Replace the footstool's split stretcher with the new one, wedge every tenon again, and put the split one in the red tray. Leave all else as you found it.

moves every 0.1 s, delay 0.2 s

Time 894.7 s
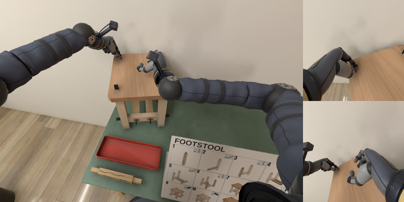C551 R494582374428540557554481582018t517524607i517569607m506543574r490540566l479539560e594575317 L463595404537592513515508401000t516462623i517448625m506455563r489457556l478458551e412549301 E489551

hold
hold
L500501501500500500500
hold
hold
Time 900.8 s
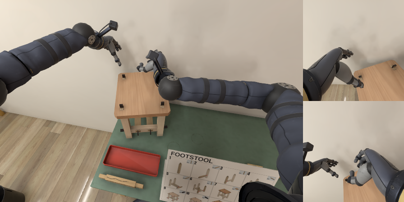C551 R494582374428540557554481582018t517524607i517569607m506543574r490540566l479539560e593574317 L463595404538592513515508401096t515512623i521395624m504394626r488393622l472396602e412549301 E489551

Ll500501501
hold
Ll500500501
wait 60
L495507489499501501500t500489502i500509501m500505500r500505500l500504502
L489514478499502502500t500482502i500516501m500512500r500512500l500510505
L483520469499502503500l500510505
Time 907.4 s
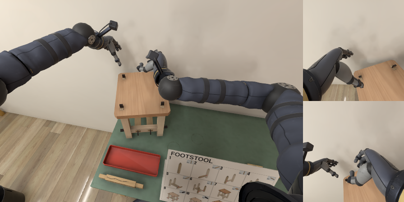C551 R494582374428540557554481582018t517524607i517569607m506543574r490540566l479539560e593574317 L463595403537592513515508401096t515512623i521395624m504394626r488393622l472397603e412549301 E489551

L482523464498503503500t500488500i500511500m500511500r500510499l500511503
L482525460498503504500t500489500i500512500m500512500r500511500l500511502
L483526459498503504500t500494500i500512500m500512500r500511500l500507501e470503477
L484528459498503504500t500495500i500505500m500512500r500512500l500505500
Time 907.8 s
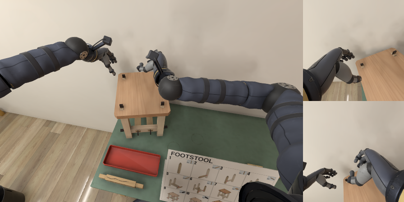C551 R494582374428540557554481582018t517524607i517569607m506543574r490540566l479539560e594574317 L456604390534594510511507401068t515493625i521412625m504408626r488407622l472411609e400551295 E489551

L486528459499503505500t500497500i500503500m500505500r500506500l500504500
L487529458499503505500m500505500r500505500
L488529458499503504500t500497500i500502500r500503500
L489530458500503504500t500497500i500502500
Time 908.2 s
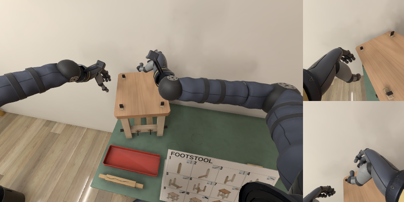C551 R494582374428540557554481582018t517524607i517569607m506543574r490540566l479539560e593574317 L449616372527596508507506400051t515486625i521421625m504420626r488419622l472419609e388554284 E489551

L492531458500503504500t501489498i500507499m500504499e484510477
L494531458499503504500t500499500i500501500m500501500
L497532459499504504500i500499500
L499533459499504503500m500498500
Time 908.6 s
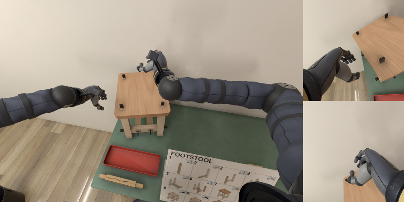C551 R494582374428540557554481582018t517524607i517569607m506543574r490540566l479539560e594574317 L445629354522597507502507400040t515480624i521426625m504424625r488422622l472420609e380559274 E489551

L502533459499503502500i500498500m500499500
L505533460498503502500
L507533460498504502500e498516486
L511533461498504501500e500516489
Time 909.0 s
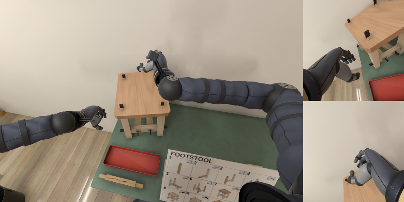C551 R494582374428540557554481582018t517524607i517569607m506543574r490540566l479539560e594574317 L444643336518598505497505400045t515483625i521423625m504423625r488422622l472420609e375566264 E489551

L514533462497504500500
L515533462497504500500
L516532462497504500500
L518531462497504500500
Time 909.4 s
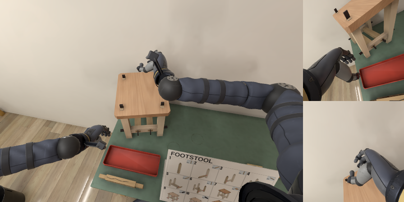C551 R494582374428540557554481582018t517524607i517569607m506543574r490540566l479539560e593574317 L449657320517599500491502400046t515483625i521423625m504423625r488422622l472420609e375574259 E489551

L519530462498504500500e508522493
L519529463499504500500e509522492
L518528464500504501500e509523490
L515524467501504501500e509521490
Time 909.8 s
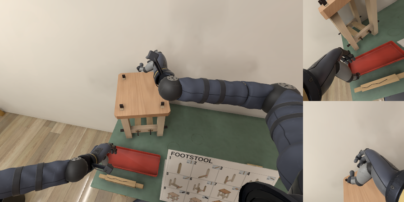C551 R494582374428540557554481582018t517524607i517569607m506543574r490540566l479539560e594574317 L457670303516599496485499401046t515483625i521423625m504423625r488422622l472420609e378584255 E489551

L512519472501503501500
L510515477501503501500
L508512481501502501500
L504507489501501501500
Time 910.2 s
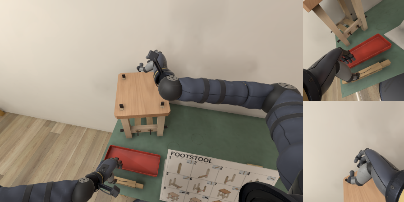C551 R494582374428540557554481582018t517524607i517569607m506543574r490540566l479539560e594574317 L463680290515599496480499402046t515483625i521423625m504423625r488422622l472420609e381592251 E489551

hold
hold
L503510500
L505520499
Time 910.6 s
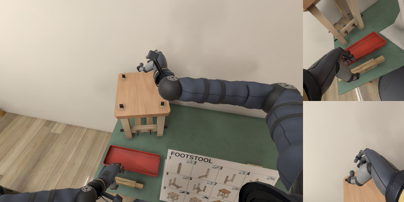C551 R494582374428540557554481582018t517524607i517569607m506543574r490540566l479539560e593574317 L464682286514599497479500402046t515483625i521423625m504423625r488422622l472420609e383595248 E489551

L504524499
L501523500e509510501
L501519500e508508502
L500514500e506506500
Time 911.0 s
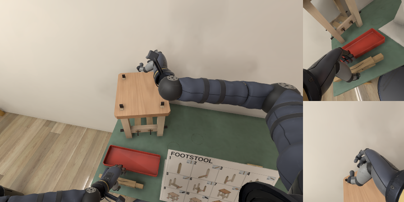C551 R494582374428540557554481582018t517524607i517569607m506543574r490540566l479539560e593574317 L466690286514599497479500402046t515483625i521423625m504423625r488422622l472420609e386599248 E489551

L500508500
hold
hold
hold
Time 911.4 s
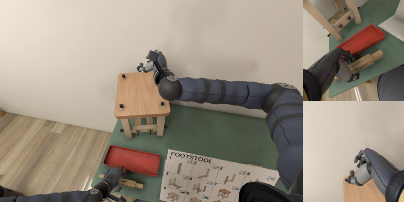C551 R494582374428540557554481582018t517524607i517569607m506543574r490540566l479539560e594574317 L466696286514599497479500402046t515483625i521423625m504423625r488422622l472420609e389602248 E489551

Lt500495500i500505500m500505500r500505500l500504500
hold
Lt500495500i500505500m500505500r500505500l500505500
Lt500495500i500505500m500505500r500505500l501505500
Lt500496500i500505500m500505500r500505500l501505500
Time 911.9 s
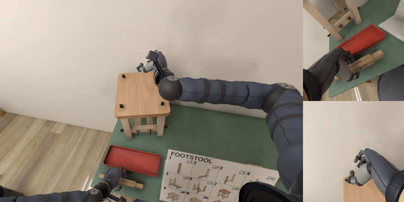C551 R494582374428540557554481582018t517524607i517569607m506543574r490540566l479539560e594574317 L466696286514599497479500402037t515479625i521428625m504427625r488426622l472424609e389602248 E489551

Lt500495500i500505500m500505500r500505500l500505500
Lt500495500i500505500m500505500r500505500l500505500
Lt500495500i500505500m500505500r500505500l500505500
Lt500495500i500505500m500505500r500505500l500505500
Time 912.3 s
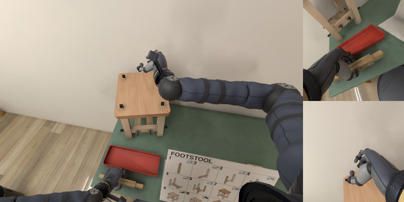C551 R494582374428540557554481582018t517524607i517569607m506543574r490540566l479539560e594574317 L466696286514599497479500402027t515474625i521433625m504433625r488432622l472429609e389602248 E489551

Lt500499500i500501500m500501500r500506500l500506500
Lt501489497i500504499m500502499l500505500
Lt502478492i500509496m500505497r500503499
Lt503470488i499514495m500507497r500504498
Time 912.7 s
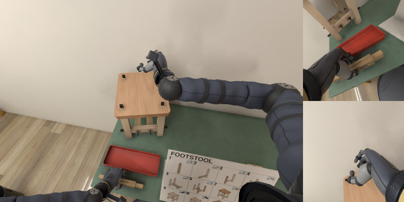C551 R494582374428540557554481582018t517524607i517569607m506543574r490540566l479539560e594574317 L466695286514599497479500402022t515473625i521436626m504436626r488437622l472436609e389602248 E489551

Lt502473489r500505498l500501500
Lt501474490i499517495m501508497r500504499l500502500
hold
Lt500475490
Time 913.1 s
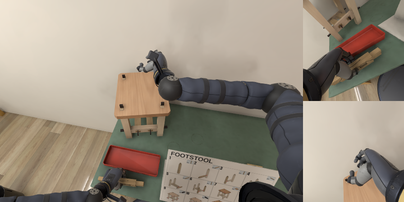C551 R494582374428540557554481582018t517524607i517569607m506543574r490540566l479539560e594574317 L466696286514599497479500402018t517469624i520435625m504436625r487438622l472438609e389602248 E489551

Lt500474490i500517494m500508497
hold
L500493499
L500481500
L501472503
L504470508e492487509
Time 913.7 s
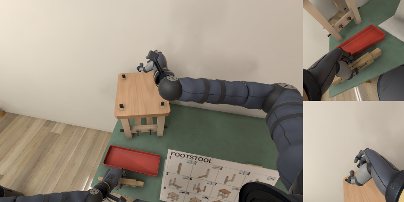C551 R494582374428540557554481582018t517524607i517569607m506543574r490540566l479539560e594574317 L466695286514599497479500402018t517469624i521435625m504437625r487438622l472439609e388602248 E489551

L508476517t499474489r501504499e499491516
L513488527e508498522
L516496534e514502526
L517499537e517503527
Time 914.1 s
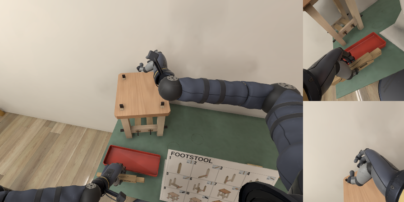C551 R494582374428540557554481582018t517524607i517569607m506543574r490540566l479539560e594574317 L467683290514599497479500402018t517469624i521436625m504437625r487438622l472439609e386597252 E489551

L517499537500499500500e518502527
L517499536t498474490l501501499e519501526
L513498528
L506498514
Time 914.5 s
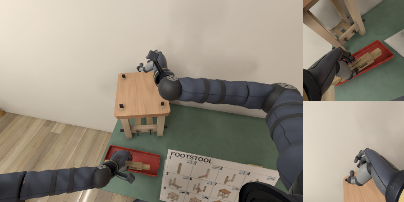C551 R494582374428540557554481582018t517524607i517569607m506543574r490540566l479539560e593574317 L474682305514599497479500402018t517469624i521436625m504437625r488438622l472439609e393598263 E489551

hold
hold
hold
L500500500
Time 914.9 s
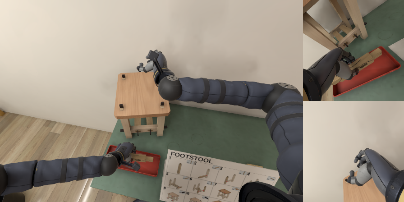C551 R494582373428540557554481582018t517524607i517569607m506543574r490540566l479539560e593574317 L478682312514599497479500402018t516470624i521436625m504437625r488438622l473439609e396598268 E489551

L501506501501502500500
L501516502502507500500
L500523501502508500500
L500525500502505500500
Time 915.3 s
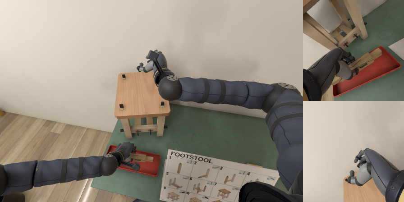C551 R494582374428540557554481582018t517524607i517569607m506543574r490540566l479539560e593574317 L478683312514599498478501402018t516470624i521436625m504437625r488438622l473439609e397599268 E489551

L500521500t498474490m500507498r500505498l499500500
L500515500e507506500
L500508500e504502501
hold
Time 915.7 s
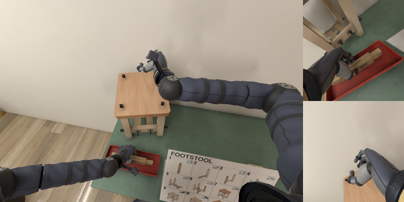C551 R494582374428540557554481582018t517524607i517569607m506543574r490540566l479539560e594574317 L478693313514599499471503404018t516470624i521436625m504437625r488438622l473439609e400603266 E489551

hold
hold
hold
Lt498486496i500508498m501503499r500502499
Lt500499500i500501500m500501500r500501500
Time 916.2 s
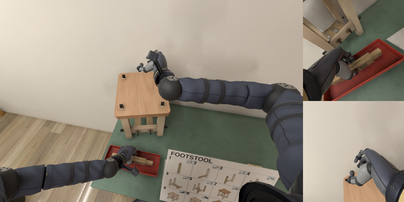C551 R494582374428540557554481582018t517524607i517569607m506543574r490540566l479539560e593574317 L478695313514599499471503404019t516470624i521436625m504437625r487438622l472439609e401603267 E489551

Lt500501500i500498500m500498500r500498500l500498500
Lt500502500i500497500m500497500r500497500l500497500
Lt500503500i500496500m500496500r500496500l500495500
Lt500508500i500492500m500492500r500490500l500490500
L500500500t500515500i500485500m500485500r501487500l500485501
Li500488500l500486500
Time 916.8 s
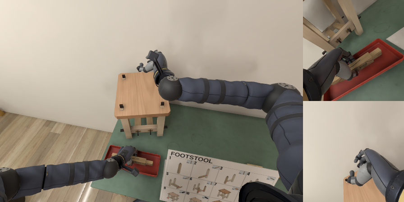C551 R494582374428540557554481582018t517524607i517569607m506543574r490540566l479539560e594574317 L478695313513599499471503404026t516473624i521432625m504433626r487435622l472435609e401603266 E489551

Lt499509500r500490500l501491500
Ll501493500
hold
Ll500498500
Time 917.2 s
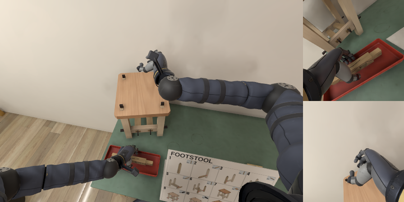C551 R494582374428540557554481582018t517524607i517569607m506543574r490540566l479539560e593574317 L478695313513599499471503404053t515487624i521419625m504419626r488421622l472420609e401603266 E489551

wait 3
Rt500500501i499501503m500500501
Rt501495508i499509511m499501511r500500503l500499501
Rt502482516i500522517m499511532r499501525l501497513
Rt499471516i503529514m498540547r497527551l499509537
Rt498470508i504523506m499559538r497553551l494540547
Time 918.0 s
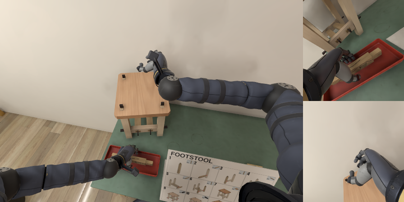C551 R494582374428540557554481582020t517523609i516572612m506543577r490540567l479539560e594574317 L478695313513599499471503404054t515488624i521419625m504419626r487418622l473416609e401603266 E489551

Rt498482501m499552519r498564529l491561531
Rt498492498i502506498m500525502r500539507l494553508
Rm500510499r501520498
Ri501503499l501511495
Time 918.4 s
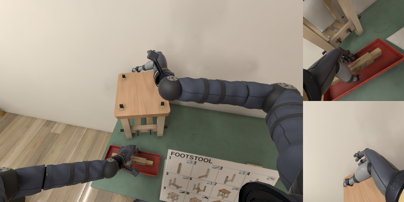C551 R494582374428540557554481582096t516490624i520603625m504601626r487595623l472584610e594574317 L478695313513599499471503404054t515488624i521419625m504419626r487418622l473416609e401603266 E489551

Rr500505499l500507496
Rt500499500
hold
hold
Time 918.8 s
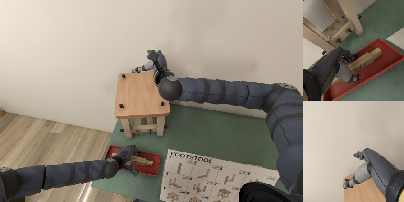C551 R494582374428540557554481582096t515488623i521604625m504606625r488606622l472601604e594574317 L478695313513599499471503404054t515488624i521419625m504419626r487418622l473416609e401603267 E489551

hold
R511509503500499499500t500508502i500491501m500491501r500491500l500492504 L500489500
R523518506500498498500t500513502i500488501m500487501r500488500l500489505 L499478500
R532524508499497498500t500513501i500487500m500488500r500488500l500489505 L495474503500499498500
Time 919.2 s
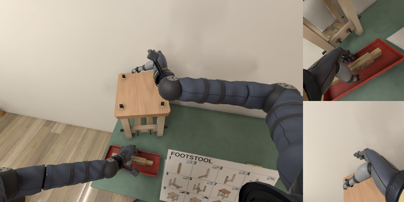C551 R494582374428540557554481582096t515487623i521605625m504606625r488607622l472602604e594574317 L478695313513599499471503404054t515488624i521419625m504419626r487418622l473416609e401603266 E489551

R536526509498496497500t500510500i500490499m500489499r500488500l500489502e532495479 L491475505499498495500
R536527510498496495500i500489500m500489500r500488500l500493501e530491480 L481476510498495490500
R535528509498496494500i500494500m500489500r500489500l500495500e526491481 L473477515498493485500
R534528509498496494500t500502498i500495500m500495500r500495500e524492481 L468479518497491484500
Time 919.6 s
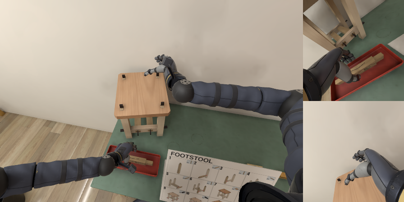C551 R506591377427544553550481584075t515501626i521590625m504592625r488593622l472589609e605574309 L476685314517599499472504404054t515488624i521419625m504419626r487418622l473416609e395598266 E489551

R534529509497496494500t500508499m500497500r500497500e520493483 L469479519497490485500
R534530509496496494500t500508500i500494500m500498500e516492486 L472480522497490485500
R534531508496496494500t500502500i500499500m500499500 L474482524497490486500
R531532508495496495500t500505500i500498500m500498500 L476482527498491486500
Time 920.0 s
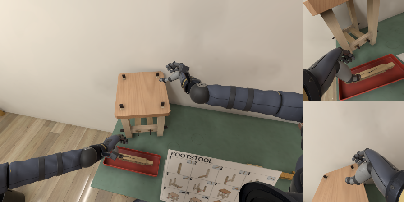C551 R521604381428552547543480588061t515506624i521582625m504583625r488583622l472584609e615571302 L465676321538593499486505401054t515488624i521419625m504419626r487418622l473416609e385591261 E489551

R528535507494497496500t500502500i500502500m499500500 L478483528499492486500
R523538507493497498500 L483482530500494486500
R518541507493498500500 L489482531501496487500
R508542510493498501500 L498482531501497487500
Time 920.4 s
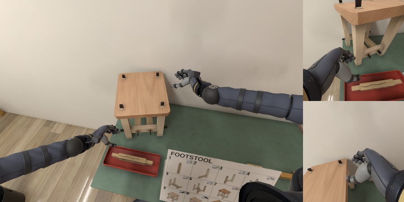C551 R534618384430560539537483592053t515512624i521580625m504581625r488582622l472584609e619569297 L455667332556583502499503400054t515488624i521419625m504419626r487418622l473416609e381586259 E489551

R499543513493498501500m501500500 L505483529500497488500
R489541516493498500500 L509486523498497491500
R482538516494498500500 L510489518497498493500
R479531516496498500500 L506494510498499496500
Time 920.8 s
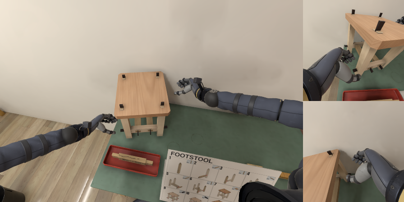C551 R538636387428563530533493594054t515513624i521581625m504581625r488582622l472584609e615576298 L454659345571570506505503400054t515488624i521419625m504419626r487418622l473416609e382583264 E489551

R480527514498499499500
R482520513499499499500
R484516511499499499500
R488511512
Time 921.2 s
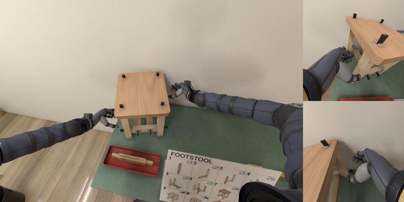C551 R530651394427565523530500595054t515513624i521581625m504581625r488582622l472584609e603584305 L457656350575566505507499400054t515488624i521419625m504419626r487418622l473416609e384582269 E489551

R490508513500500499500
R491505515
R491505514
R495503508
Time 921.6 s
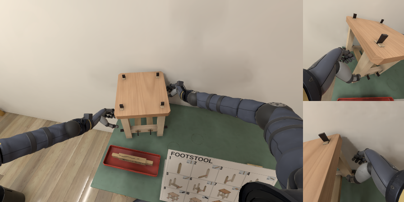C551 R524656399428565522529500596054t515513624i521581625m504581625r488582622l472584609e594587310 L457656350575566505507500400054t515488624i521419625m504419626r487418622l473416609e384582269 E489551

hold
R501499500
hold
R500500500
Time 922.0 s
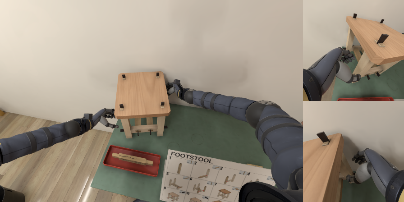C551 R522658403428566522529500596054t515513624i521581625m504581625r488582622l472584609e590588312 L457656350575566505507500400054t515488624i521419625m504419626r487418622l473416609e385582269 E489551

L500500500
R497500501 L503500500
R494500502 L507500500
R491500502 L510500500
